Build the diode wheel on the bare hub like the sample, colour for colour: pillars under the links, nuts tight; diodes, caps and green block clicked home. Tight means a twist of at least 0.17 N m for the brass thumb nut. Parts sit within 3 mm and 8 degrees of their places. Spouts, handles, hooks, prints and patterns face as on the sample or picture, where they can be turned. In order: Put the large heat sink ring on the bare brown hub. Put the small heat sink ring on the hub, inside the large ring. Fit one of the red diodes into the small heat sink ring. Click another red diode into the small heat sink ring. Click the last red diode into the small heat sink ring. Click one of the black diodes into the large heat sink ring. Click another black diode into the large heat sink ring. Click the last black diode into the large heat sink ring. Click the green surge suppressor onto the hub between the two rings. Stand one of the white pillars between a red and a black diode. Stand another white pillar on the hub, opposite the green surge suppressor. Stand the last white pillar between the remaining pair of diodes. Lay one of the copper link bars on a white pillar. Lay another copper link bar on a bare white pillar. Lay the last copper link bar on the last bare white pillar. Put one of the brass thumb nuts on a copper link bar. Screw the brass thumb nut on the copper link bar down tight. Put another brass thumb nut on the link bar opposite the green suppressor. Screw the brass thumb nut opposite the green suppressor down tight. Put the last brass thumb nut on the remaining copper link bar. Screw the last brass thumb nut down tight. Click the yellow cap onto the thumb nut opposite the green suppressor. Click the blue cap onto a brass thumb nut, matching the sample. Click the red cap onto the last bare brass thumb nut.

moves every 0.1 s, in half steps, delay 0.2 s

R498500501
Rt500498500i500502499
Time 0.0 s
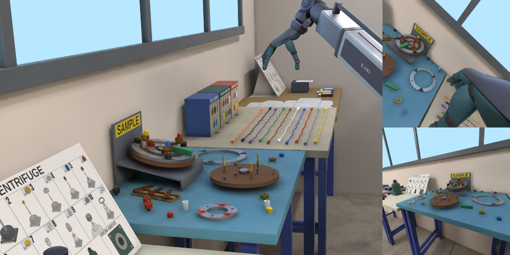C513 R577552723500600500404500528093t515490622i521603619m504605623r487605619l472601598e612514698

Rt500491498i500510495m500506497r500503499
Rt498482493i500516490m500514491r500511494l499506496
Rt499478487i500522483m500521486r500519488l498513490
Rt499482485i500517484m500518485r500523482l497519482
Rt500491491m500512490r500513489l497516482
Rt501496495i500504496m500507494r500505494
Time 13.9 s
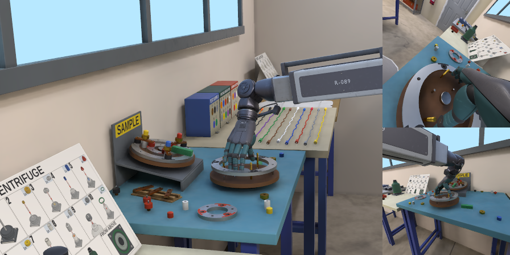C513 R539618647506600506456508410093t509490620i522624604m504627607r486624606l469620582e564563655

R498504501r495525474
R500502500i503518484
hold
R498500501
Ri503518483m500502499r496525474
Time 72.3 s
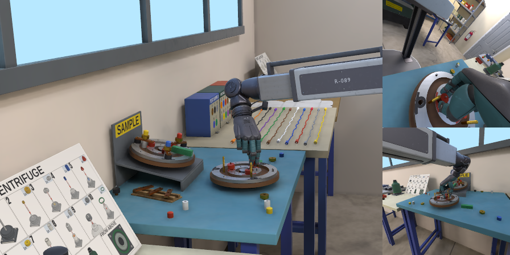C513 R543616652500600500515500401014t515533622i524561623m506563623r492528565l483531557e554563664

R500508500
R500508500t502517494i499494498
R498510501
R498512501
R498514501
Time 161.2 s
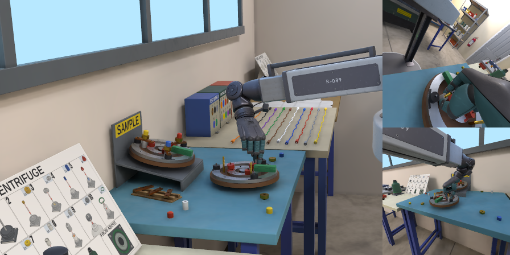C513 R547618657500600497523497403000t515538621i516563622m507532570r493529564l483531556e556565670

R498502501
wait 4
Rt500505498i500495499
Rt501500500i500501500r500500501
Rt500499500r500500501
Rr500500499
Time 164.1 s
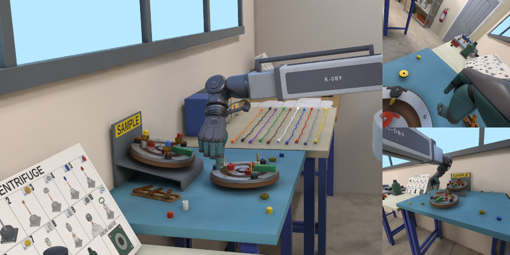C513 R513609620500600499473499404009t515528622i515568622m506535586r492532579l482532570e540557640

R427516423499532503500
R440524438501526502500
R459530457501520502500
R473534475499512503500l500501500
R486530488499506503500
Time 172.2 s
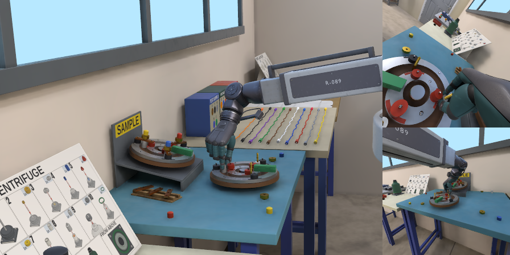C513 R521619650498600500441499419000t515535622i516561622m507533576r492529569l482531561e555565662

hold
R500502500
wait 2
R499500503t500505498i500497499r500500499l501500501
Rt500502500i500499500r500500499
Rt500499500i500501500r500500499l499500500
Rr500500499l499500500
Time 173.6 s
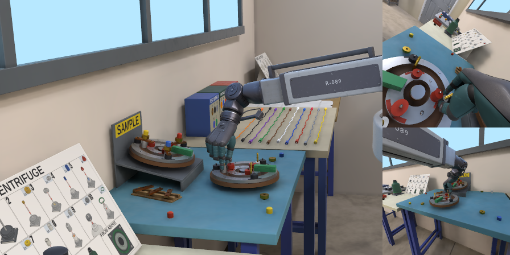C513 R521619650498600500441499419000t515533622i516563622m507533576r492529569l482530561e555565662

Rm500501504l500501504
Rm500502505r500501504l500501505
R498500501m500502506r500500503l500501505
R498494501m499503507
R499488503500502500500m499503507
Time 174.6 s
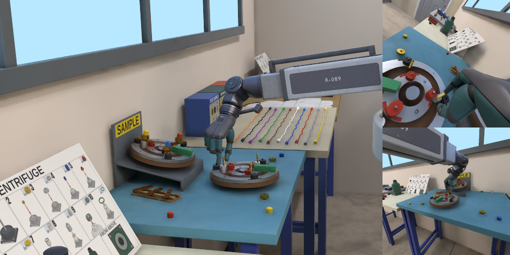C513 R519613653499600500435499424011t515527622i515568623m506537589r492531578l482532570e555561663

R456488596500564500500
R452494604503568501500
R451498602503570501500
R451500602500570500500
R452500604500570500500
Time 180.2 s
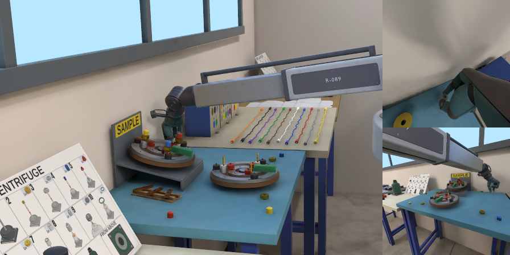C513 R475625747500600500476500597000t515537622i516562622m506533581r492529572l484531563e505572706

R514446472500508500500m500499496r500499496l500500498
R524446452500514500500t502512496m500499496r500500496l500501498
R535450434500518500500
R546460416500524500500m500500497r500500497
R553472403499528498500
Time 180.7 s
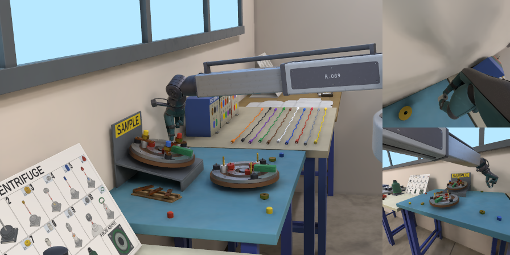C513 R478614740499600500483500599000t515537622i516562622m507532575r492528567l483530558e507562699

R553480399499528498500
R555486396499528498500m500501498r500501498
R557494395497530499500
R557498395497530499500
R555500396499530498500
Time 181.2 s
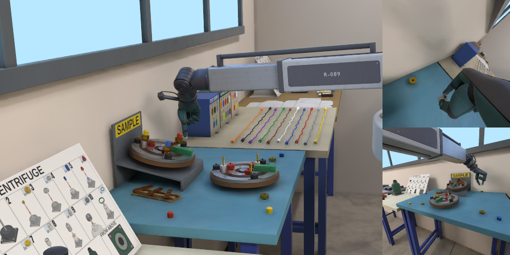C513 R493606714499600501507499600000t515537622i516562622m507532572r492528565l483531557e516555674

R556500394499530498500
R557502395497530499500
R555502396497530499500
R555502396497530497500
R557502395497530497500
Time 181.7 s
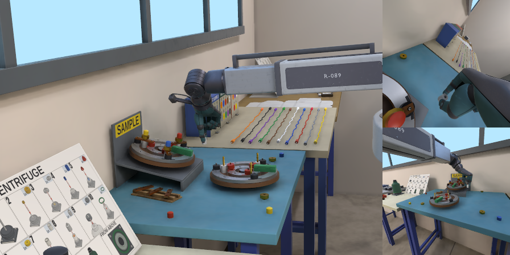C513 R507605688499600501532500595000t515537622i516562622m507533570r492529564l483531557e526554649

R557502395499530498500
R555502396499528498500
R555500396497528499500
R553500399497530499500
R547502411497526497500
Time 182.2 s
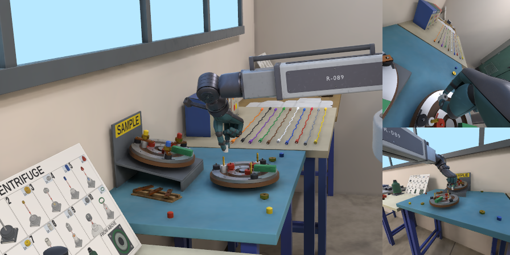C513 R524606657499600501559499581000t515537622i516562622m507533570r492529564l483531557e535554627

R537502427497522497500
R529502446497516499500
R521502460497512499500
R512500473497508499500
R507500483497506499500
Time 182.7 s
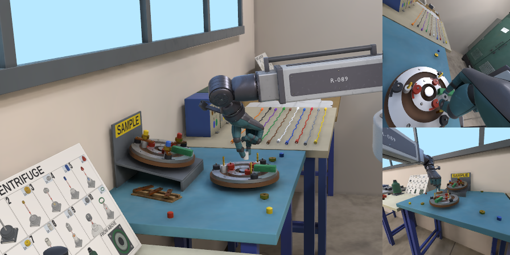C513 R537606635500600501575500566000t515537622i516562622m507533570r492529564l483531557e543554612

R504500492
R501500497
hold
R501502502
hold
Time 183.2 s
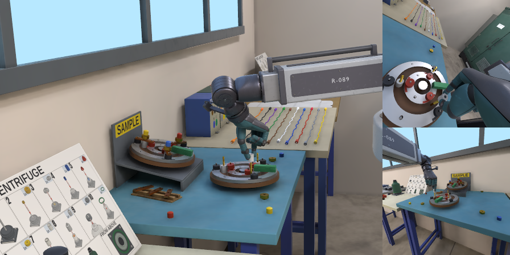C513 R539606630500600500578500563000t515537622i516562622m507533570r492529564l483531557e544554609

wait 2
R498502501
R496504499501500497500
R496508501
R499510503
R499512503
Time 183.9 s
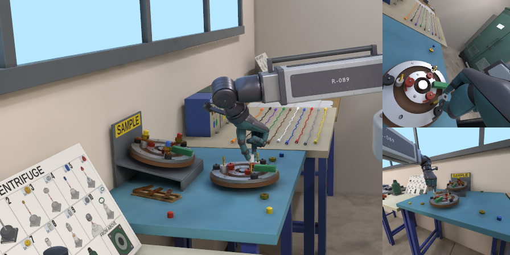C513 R539606630501600500578499563000t515537622i516562622m507533570r492529564l483531557e544555608

R499514503
R499524503
R499534503
R498538501t503512495m500500499
R498536501
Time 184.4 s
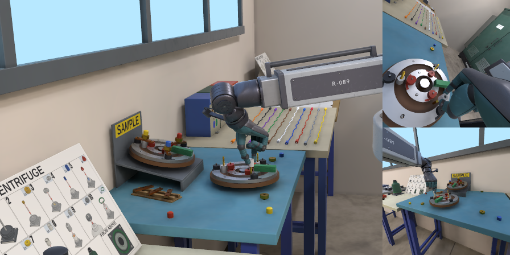C513 R539611630501600501578499563000t515537622i516562622m507533570r492529564l483531557e543558608

R501528502
R501516502
R499510503
hold
R499502503
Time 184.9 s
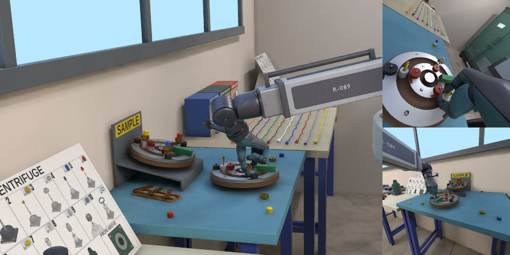C513 R539619630502600501578498563000t516537622i516562622m507533570r492529564l483531557e543565608

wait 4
Rt501506498i501494499
Rt500501500i500501500r500500499
Rt500499500r500500499
Rr499500500
Rt500499500i500501500r499500500
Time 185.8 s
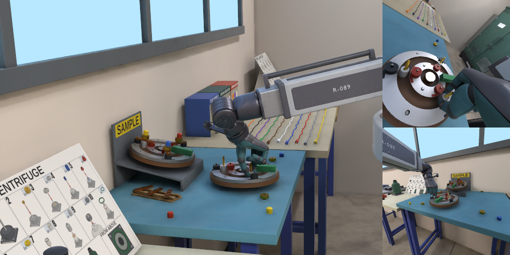C513 R539620630501600500578499563000t516537622i516563622m507533570r492529564l483531557e543565608

Rt500499500r500500499
Rt500496500i500504500r500500499
Rt500495500
Ri500502500
Rt499496500i500499500
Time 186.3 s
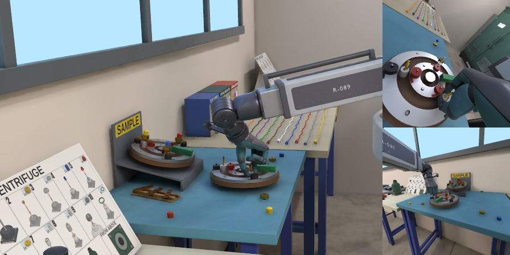C513 R539620630501600501578499563000t516535622i516565623m507533570r492529565l483531557e543565608

Ri500498500
Ri500498500
R498496501
R498490501t498497501
R492482502500498500500
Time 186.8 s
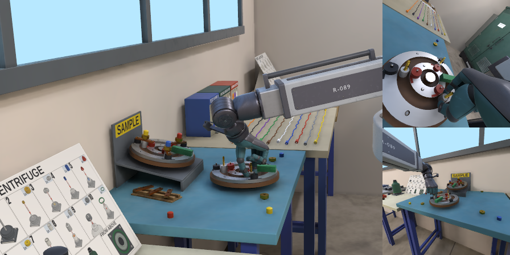C513 R539619630501600501578499563002t517532621i516565623m507533570r492529565l483531557e543565608

R481472506500494500500t499498500i499500500m500500503r500500503l500500502
R463470510500486500500t500499500i499501500r500501505
R442476515500476500500m500502510r499501505l500500508
R426484520500470500500m500501506r499502509l500500510
R419490522501470502500i500501500m499502510r499501504l500500506
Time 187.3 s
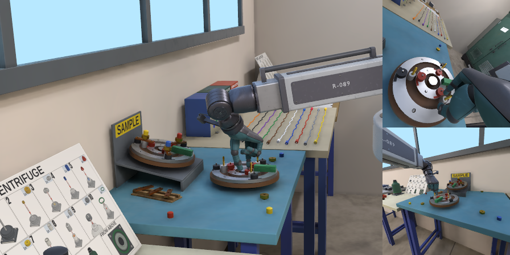C513 R535614630501600501575499567005t515529622i516565623m507533572r492529567l483531558e540561608

R426500520501472502500m499502508r500501503l500500504
R440508515499476503500m500502507r500501503l500501502
R459512511501484502500
R479514507500490500500l500501502
R492512502l500501503
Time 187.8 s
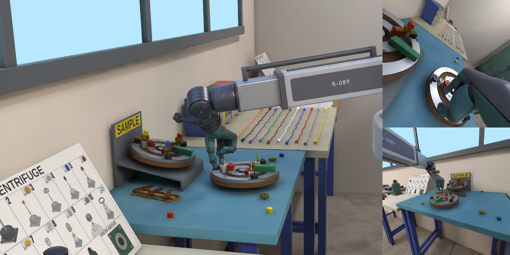C513 R515612635501600500555499584007t515529622i515566623m506535585r492531576l482531567e528560609

hold
hold
R499500503
hold
B499503500
B494511500
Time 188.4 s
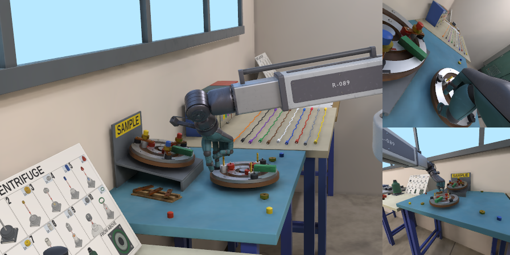C513 R513614635501600500551499586007t515529622i515566623m507536586r491532578l482532570e526561609

B489522500
B484532500
B482537500
B481537500
B483533500
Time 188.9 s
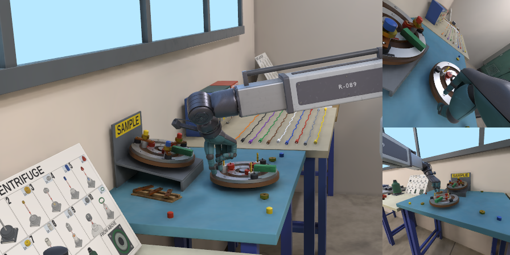C513 R515614624501600500551499586007t515529622i515566623m507536586r491532578l482532570e528561599

B487525500
B493515500
hold
hold
hold
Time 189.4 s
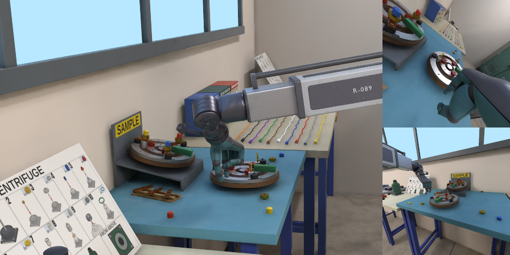C513 R518614608501600501551499586007t515529622i515566623m507536586r491532578l482532570e531562582

hold
hold
hold
hold
R493500504500498500500t500499500i500501500
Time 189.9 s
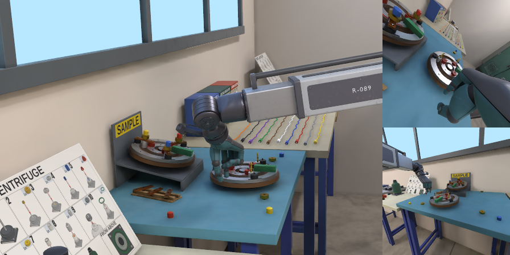C513 R517614609501600500551499586007t515529622i515566623m507536586r491532578l482532570e531561582

R483500506500496500500t500496500i500505500
R471500507500492500500t500492500i500508500
R459500511500490500500t500490500i500510500
R442500515498486501500t500489500i500511500
R426500518498480501500t500489500i500511500
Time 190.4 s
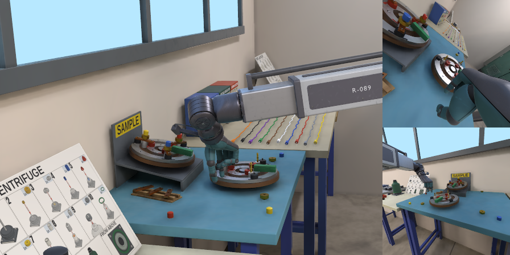C513 R513614610501600501548499588016t515523622i515572623m507536586r491532578l482532570e528562582

R409502523501476502500t500488500i500511499
R397502525501474502500t500489500i500510499
R405506525499476503500
R423510521499478503500
R444516514501484502500
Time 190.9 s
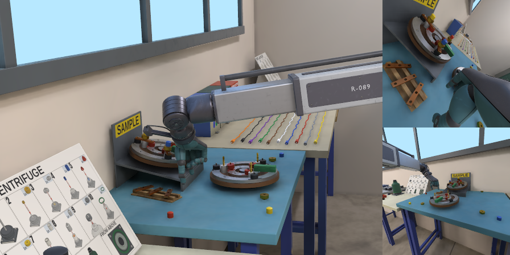C513 R492614614501600500531500595040t515507622i515588622m507536587r491532578l482532570e512562585

R461520510501490502500
R479520507
R493516504
R499510503500498500500
R501506502
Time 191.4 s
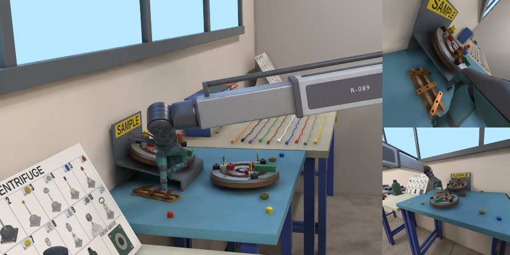C513 R478619617500600500519500598045t515504622i515591622m507536587r491532578l482532570e501566588

hold
hold
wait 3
R498506501
R498512501498500501500
R498518501
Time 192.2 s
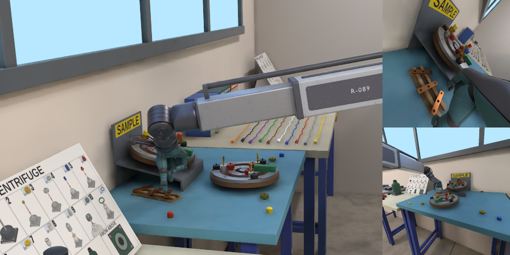C513 R478620617500600500518500598045t515504622i515591622m507536587r491532578l482532570e501567588

R499522503
R499520503
R501516502
R501512502
hold
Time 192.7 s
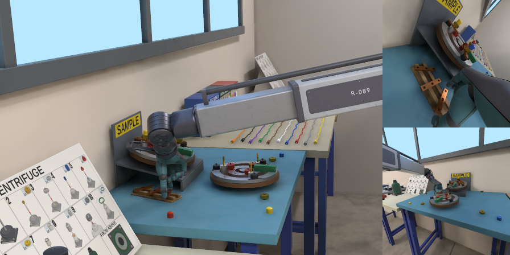C513 R478625617500600499518501598045t515504622i515591622m507536587r491532578l482532570e501571588

R500502500
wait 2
R499500503
Rt500502500i500498500
Rt500505500i500495501
R501500502i500497501
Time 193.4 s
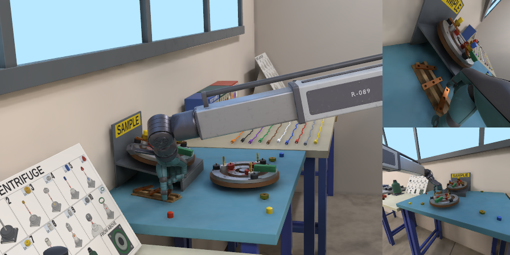C513 R478627617500600499518501598045t515504622i515591622m507536587r491532578l482532570e501572588

Ri500498500
Ri500496500
Rt500501500i500495500
Rt500501500i500493501
Rt500499500
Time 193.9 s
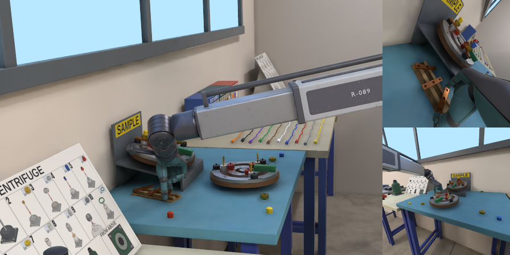C513 R478627617500600499518501598037t515509622i515585622m507536587r491532578l482532570e501572588

Rt500504500i500491500m500500499r500499499
Rt500510499i500488499m500499496r500499496l501500497
Rt501514499i501486499m500498496l501499496
R501496502m500498496r500499496l502499496
R501490502m500498496r500499496l501499496
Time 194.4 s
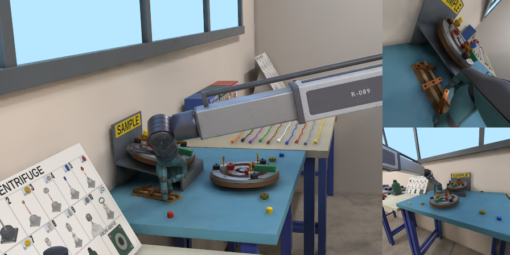C513 R478627617500600499518501598035t515508622i515580623m507535584r491531577l482532568e501572588

R501478502t500512499m500498496r500499496l501499496
R504468505501502502500t500511499m500499496r500499496l501499496
R514456510501504502500m500499496r500499496l501500496
R529448518500508500500t500512499m500499496r500499496
R549446528499514498500m500499496r500499496l500500498
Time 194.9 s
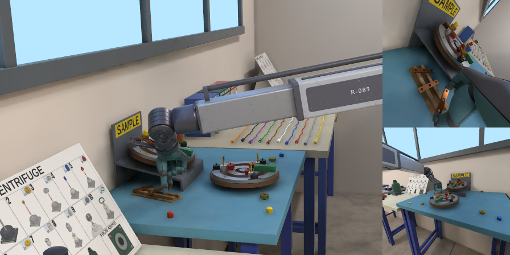C513 R478621617499600499519501598033t515509623i515581623m507533578r492529571l484530561e502569588

R568452541499518498500m500499496r500499496l500500498
R584460551500522500500
R596470555500526500500m500500498r500500496l500501499
R603480559499526498500
R604488561499528498500m500501498
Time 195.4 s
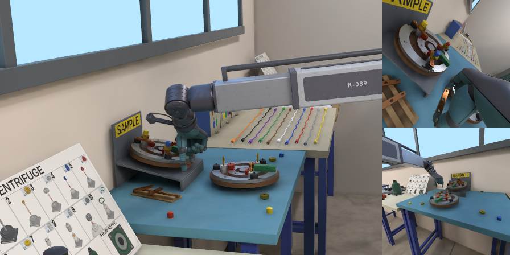C513 R496608627499600499534501594032t515509623i515580623m507531572r492528566l483530557e513557596

R604494561499528498500
R604496561501528497500
R604500561501528497500
R601502560499528498500
R588502551500524500500
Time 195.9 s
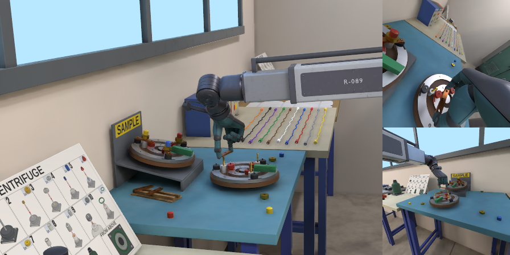C513 R525606644499600499557501582033t515508623i515580623m507532570r492528565l483531557e534554611

R572502542502520499500
R553506533501514497500
R538508526499510498500
R524510515499508498500
R513512508
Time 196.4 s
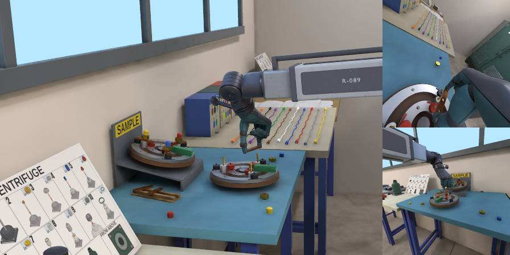C513 R544606655499600499571502571033t515508623i515580623m507532570r492528565l483531557e550554623

R504510505
R499506503
hold
hold
hold
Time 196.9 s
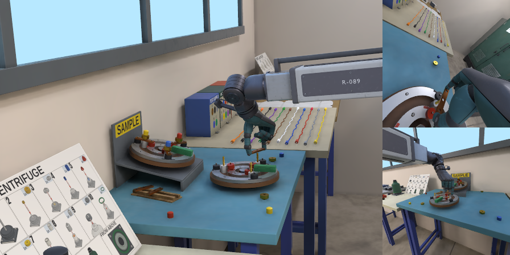C513 R548609657499600499573501568033t515508623i515580623m507532570r492528565l483531557e552556625

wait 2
R501504502503500501500
R503506501
R502508499
R500508500501502502500
R499510503
R499512503500500500500
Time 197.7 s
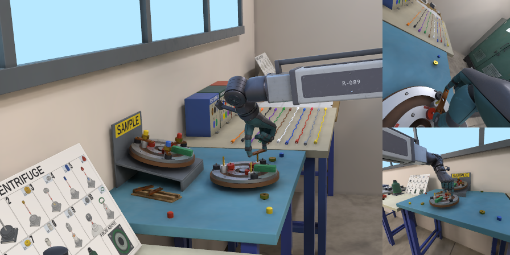C513 R548610657499600500573501568033t515508623i515580623m507532570r492528565l483531557e553557625

R498514501
R498516501
R498516501
R500514500
R500512500
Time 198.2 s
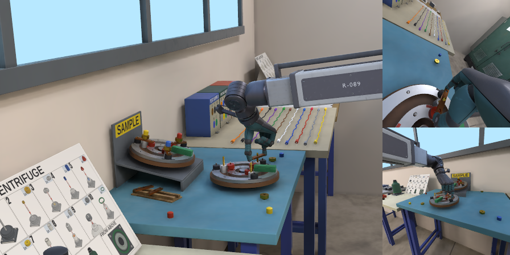C513 R548614657498600500574501568033t515508623i515580623m507532570r492528565l483531557e553560625

R499508503
R499506503
hold
hold
hold
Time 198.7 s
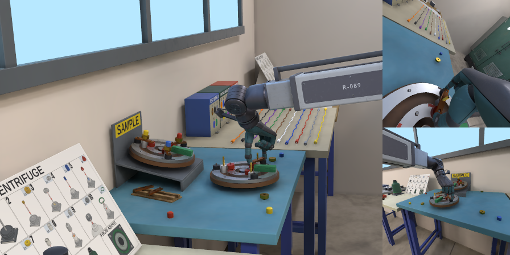C513 R548616657498600500574501568033t515508623i515580623m507532570r492528565l483531557e553562625

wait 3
R498502501t500506500i500493500
Rt501500500i500501500r500500501
Rt500499500r500500499
Rt500499500r500500499
Rt500499500i500501500r500500499
Rt500498500
Rt500495500i500505500m500500501r500500501
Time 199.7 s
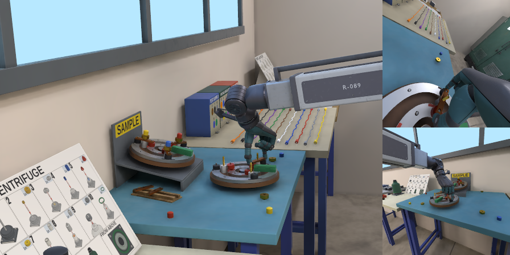C513 R548616657498600500574501568035t515507623i515582623m507532570r492528565l483531557e553563625

Rt500492499i501511499m500501508r500501506l500500502
Ri500508499m500502509l500500509
Rt500499499i500504499m500502509r499502508l499500507
R500496500t500503500m500503508r499502507l499501507
R498488501t500504500i500499500m499502507l499501505
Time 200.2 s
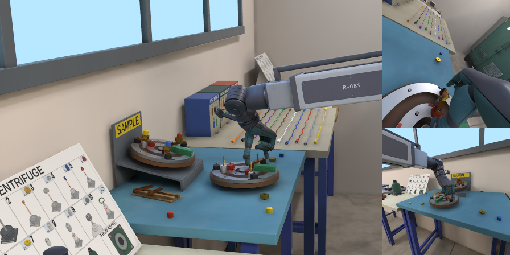C513 R548616657498600500574501568049t515499622i515592622m507533578r492529571l483531562e553563625

R494478500r500501503l500501506
R489466497
R472458490500498500500m500501501
R450458481499496498500
R423464470499494498500
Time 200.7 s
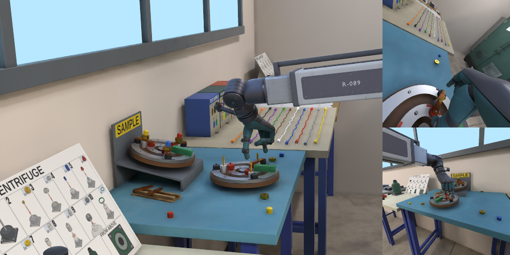C513 R546610656498600500573501568045t515503622i515591622m506536586r491531578l482532570e552559624

R399472461500494500500
R387480455500494500500
R384490454500492500500
R382498454498492501500
R382502454498492501500
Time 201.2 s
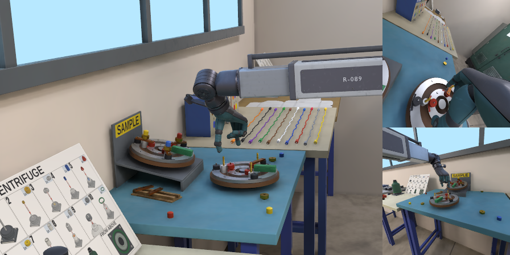C513 R522602646499600500570500572046t516503622i515591622m506537586r491531578l482532570e532552617

R382504454500492500500
R384508454501492502500
R385518455499492503500
R387528457498494501500
R399538461498494501500
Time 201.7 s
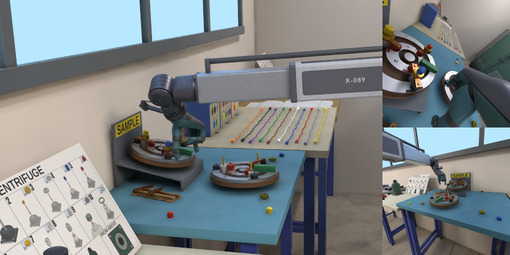C513 R490603632500600500564500577046t516503622i515591622m506537586r491531578l482532570e502552605

R421548471
R450550481499496503500
R474546492
R491538499
R496526501
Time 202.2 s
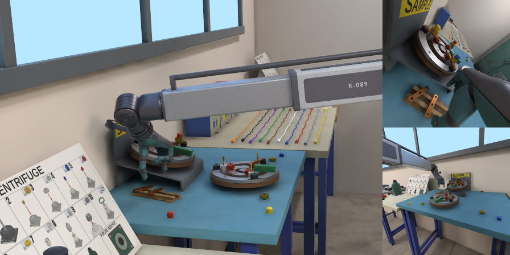C513 R468614623500600500561500579046t516503622i515591622m506537586r491531578l482532570e480561597

R498516501
R501510502
hold
hold
hold
